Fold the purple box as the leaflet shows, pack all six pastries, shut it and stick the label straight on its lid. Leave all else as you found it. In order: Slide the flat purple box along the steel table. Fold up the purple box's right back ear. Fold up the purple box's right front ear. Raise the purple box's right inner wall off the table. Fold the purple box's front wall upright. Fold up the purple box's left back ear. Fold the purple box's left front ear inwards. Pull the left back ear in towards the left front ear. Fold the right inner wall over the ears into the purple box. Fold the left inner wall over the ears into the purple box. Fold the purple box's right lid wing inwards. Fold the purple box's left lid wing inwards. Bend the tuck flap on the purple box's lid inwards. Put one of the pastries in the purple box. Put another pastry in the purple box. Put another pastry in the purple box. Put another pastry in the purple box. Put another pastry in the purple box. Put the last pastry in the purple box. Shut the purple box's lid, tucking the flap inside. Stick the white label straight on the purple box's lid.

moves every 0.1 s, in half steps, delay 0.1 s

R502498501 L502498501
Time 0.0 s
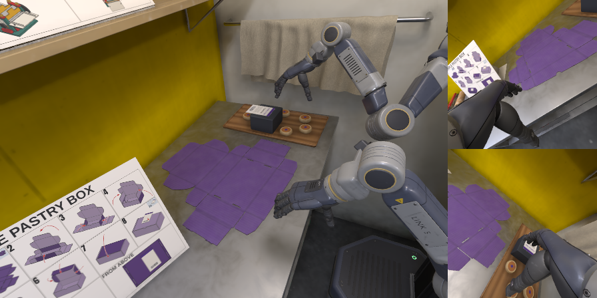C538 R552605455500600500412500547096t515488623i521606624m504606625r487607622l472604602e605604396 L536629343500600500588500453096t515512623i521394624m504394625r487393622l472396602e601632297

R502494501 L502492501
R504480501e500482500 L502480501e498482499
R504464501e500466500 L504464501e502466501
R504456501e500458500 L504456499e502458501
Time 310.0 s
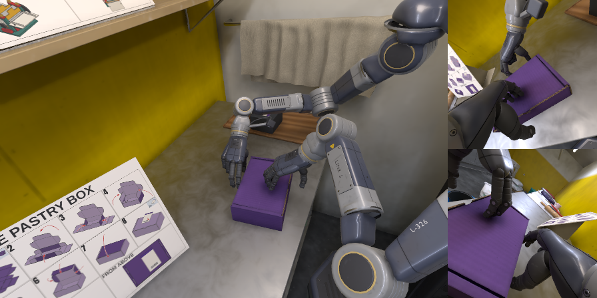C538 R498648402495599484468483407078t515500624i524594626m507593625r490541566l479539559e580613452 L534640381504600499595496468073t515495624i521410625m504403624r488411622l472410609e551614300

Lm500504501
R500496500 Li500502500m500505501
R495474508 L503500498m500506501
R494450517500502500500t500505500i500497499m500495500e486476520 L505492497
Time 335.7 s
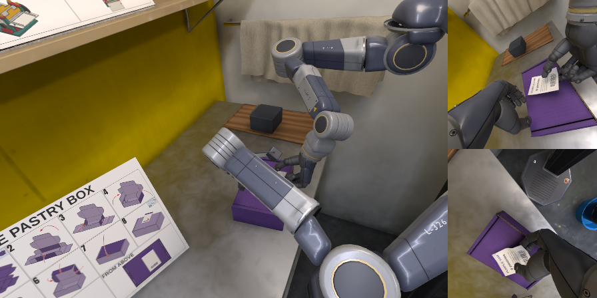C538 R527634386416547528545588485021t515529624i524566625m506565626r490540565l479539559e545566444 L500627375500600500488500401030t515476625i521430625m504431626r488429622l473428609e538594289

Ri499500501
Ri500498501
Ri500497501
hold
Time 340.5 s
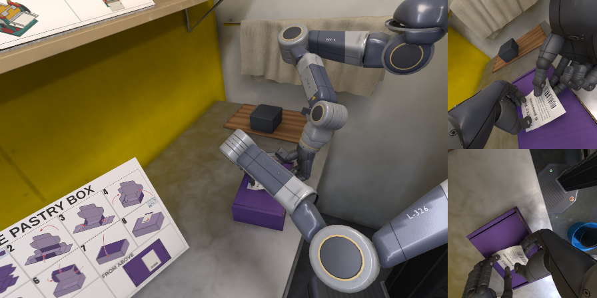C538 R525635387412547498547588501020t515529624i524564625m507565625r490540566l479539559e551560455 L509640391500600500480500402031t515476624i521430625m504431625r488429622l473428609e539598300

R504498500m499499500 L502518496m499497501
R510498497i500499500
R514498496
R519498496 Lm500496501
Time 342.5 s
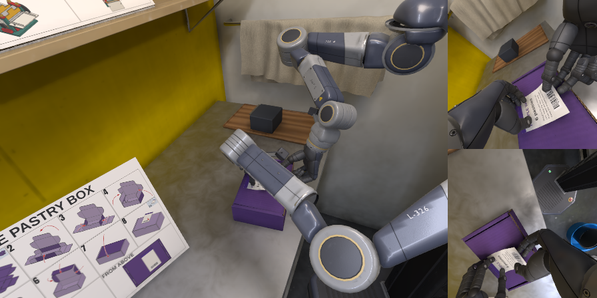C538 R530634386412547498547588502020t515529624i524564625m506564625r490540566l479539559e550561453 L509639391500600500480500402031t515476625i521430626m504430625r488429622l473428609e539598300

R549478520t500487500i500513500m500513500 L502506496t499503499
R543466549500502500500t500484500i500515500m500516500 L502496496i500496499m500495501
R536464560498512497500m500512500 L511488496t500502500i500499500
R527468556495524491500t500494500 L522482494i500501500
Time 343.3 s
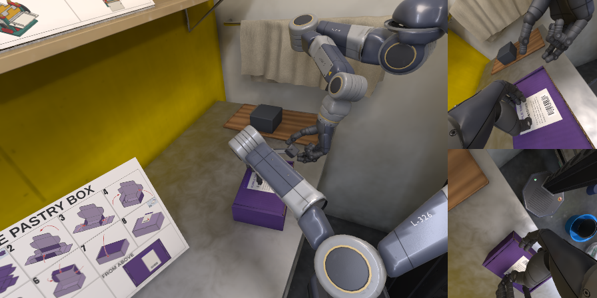C538 R543624403418555517553583484052t515513624i524580625m506580626r490540566l479539559e562555466 L515637388500600500480500402035t515478624i521428625m504427625r488427622l473426609e540599296

R502484531493536488500 L502524499
R502486531496536489500 L503522501
R504486530496534489500 L502516499
R502484531494534490500
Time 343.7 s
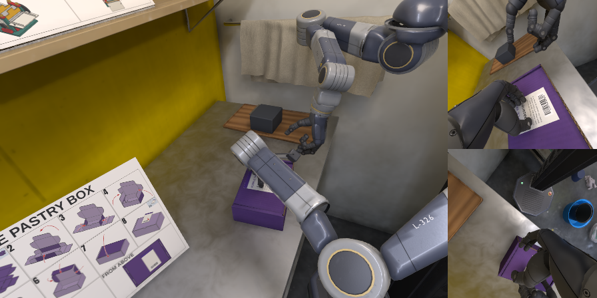C538 R544621410431563535553577466052t515513624i524580625m506580626r490540566l479539559e568553472 L515640388500600500480500402034t515479624i521429625m504429625r488427622l473426609e541601296

R501484532493536488500 Lt501499500i500498500m500499501
R501486532493536488500 L501514497t501501500i500496500m500497501r500498500l500498500
R501486532496534489500 L501500497m500496501
R501484532496534489500 L502488496t501501501i500496501r500499500e494492494
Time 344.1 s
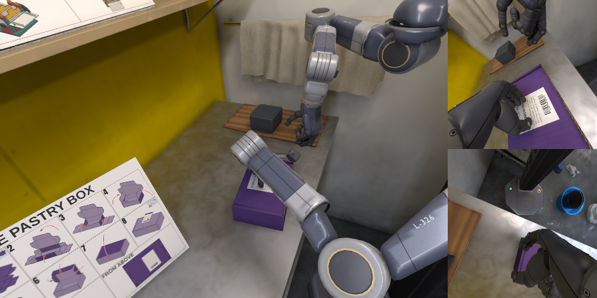C538 R546618418449571548548570448052t515513624i524580625m506580626r490540566l479539559e576553477 L515640388500600500480500402035t515479624i521428625m504429625r488427622l473425609e541601296

R501484529494534490500e531490512 L513480495m500496502
R504486526495528491500 L524478490i500501500m500499500
R504490514497516495500 L531488489m500501500
R504496502 L529502490t499500500m500502499
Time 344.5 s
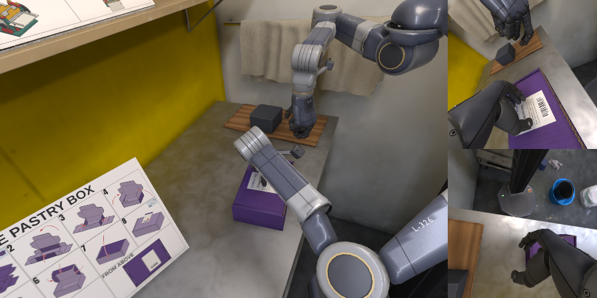C538 R546615424465576554541565435052t515513624i524580625m506580626r490540566l479539559e583552480 L517637387500600500480500402040t516480625i521425626m504425626r488426622l473424609e541601294

L516514492
L505520497
L502522499
L502520499
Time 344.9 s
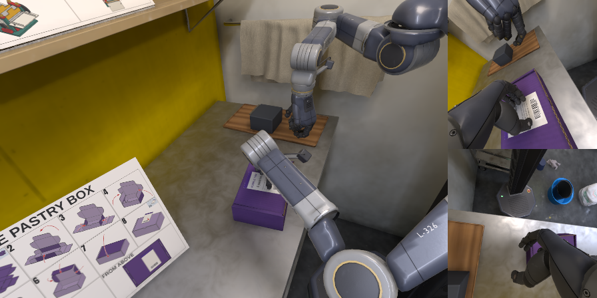C538 R546615425467577555540564434052t515513624i524580625m506580626r490540566l479539559e584552480 L521639386500600500480500402038t515480625i521426625m504426625r488426622l473424609e543603292

L502516496500500500500
hold
hold
L501514497t501501500i500498501m500497501r500498500l500498500
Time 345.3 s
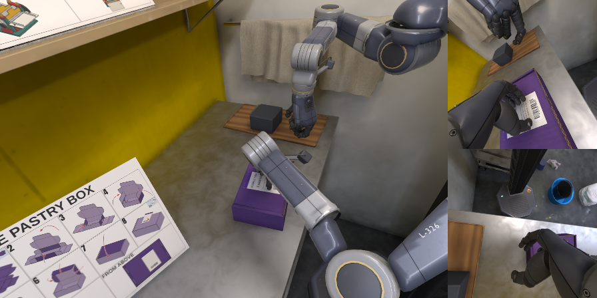C538 R547615425467577555540564434052t515513624i524580625m506580626r490540566l479539559e584552480 L521640386500600500481500402038t514480625i521427625m504427625r488426622l473424609e543604292

L501502497t501502499i500498500
L502488496i500497500m500496501e496490498
L513478495
L525478492i500499500m500499500
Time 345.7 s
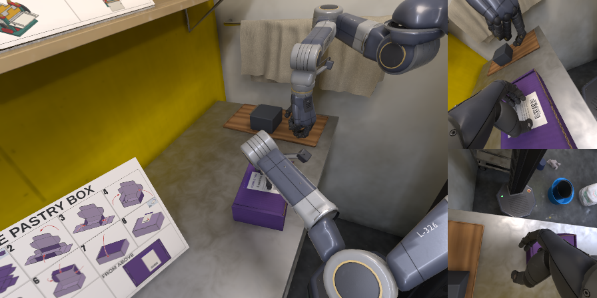C538 R546615425467577555540564434052t515513624i524580625m506580626r490540566l479539559e584552480 L521638386500600500480500402043t515482624i521424625m504424626r487424622l473422609e543603292

L531490489t500500501m500501500
L529502490i500501500
L516514492
L505520497
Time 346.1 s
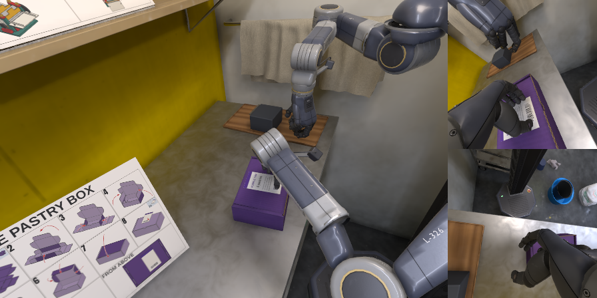C538 R546615425467577555540564434052t515513624i524580625m506580626r490540566l479539559e584551480 L527637384500600500481500402043t515482624i521424625m504424626r487424622l473422609e545604289

L502522499
L502522499
L502516496
hold
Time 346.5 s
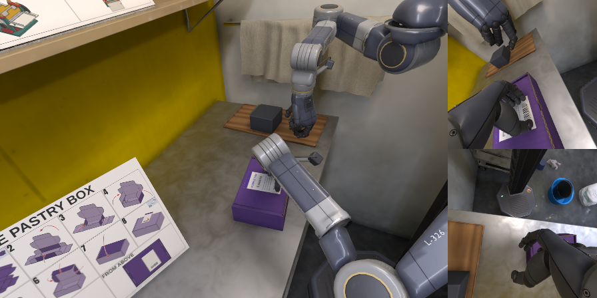C538 R547615425467577555540564434052t515513624i524580625m506580626r490540566l479539559e584551480 L527640384500600501481500402042t515482625i521425625m504425625r488424622l473422609e546606289

L501516497t500499500
hold
Lm500498501
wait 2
L500510496t500501500i500498500m501496501r500498500l500498500
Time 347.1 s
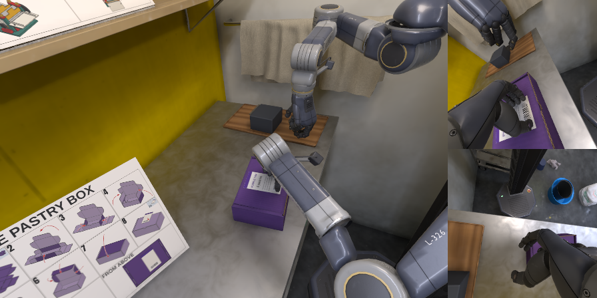C538 R546615425467577555540564434052t515513624i524580625m506580626r490540566l479539559e584551480 L527640385500600500480500402042t515482624i521425625m504425625r488424622l473422609e546606289

L500504496i500497500m501495501
L501498497
L503490498t500505500i500495500m500492501r500496500l500496500
L503484498i500497500m500492501
L502478499t500503500m499498500
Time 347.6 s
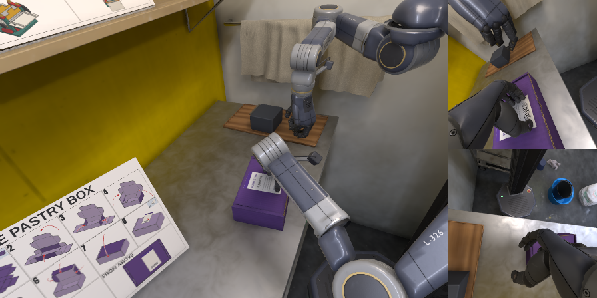C538 R546615425467577555540564434052t515513624i524580625m506580626r490540566l479539559e584551480 L527640384500600500480500402046t515483624i521422625m505422625r487422622l473420609e546605289

L502462499m499502500e484478500
L499446491500498500500e483472494
L487442463500488500500e494480474
L474446434500478500500e508488451
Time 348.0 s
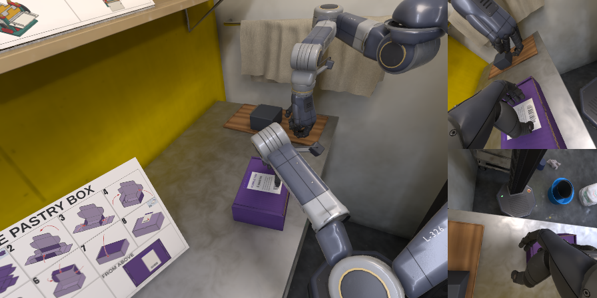C538 R546615425467577555540564434052t515513624i524580625m506580626r490540566l479539559e584551480 L527631384500600500481500402052t515487624i521420625m504419626r487419622l473417609e543601289

L468454415500474500500e518494440
L466462408500472500500e526496438
L466466408500470500500
L467466410499472498500
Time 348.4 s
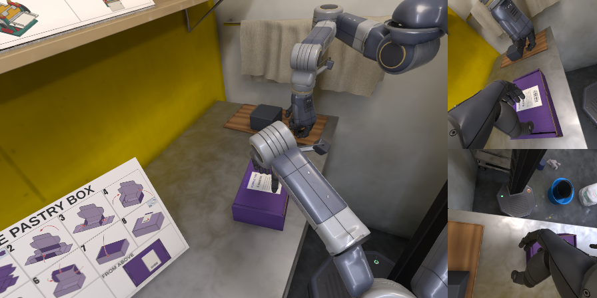C538 R546615425467577555540564434052t515513624i524580625m506580626r490540566l479539559e584551480 L520621367500600500500500400052t515487624i521419625m504419626r487419622l473417609e547600276

L467468413499472498500
L469470421500474500500
L476476440498480501500e515488467
L485484460498488501500
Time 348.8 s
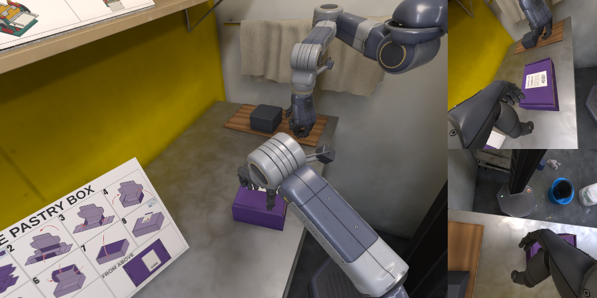C538 R546615425467577555540564434052t515513624i524580625m506580626r490540566l479539559e584551480 L512614348500600501522501402052t515487624i521419625m504419626r487419622l473417609e554599266

L495494480500494500500
hold
hold
hold
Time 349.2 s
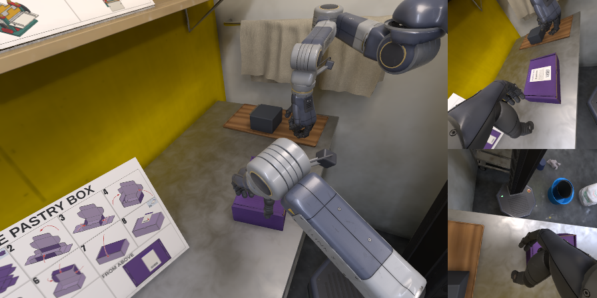C538 R546615425467577555540564434052t515513624i524580625m506580626r490540566l479539559e584551480 L510612342500600500528500404052t515487624i521419625m504419626r487419622l473417609e555598263

hold
hold
L503500501
hold
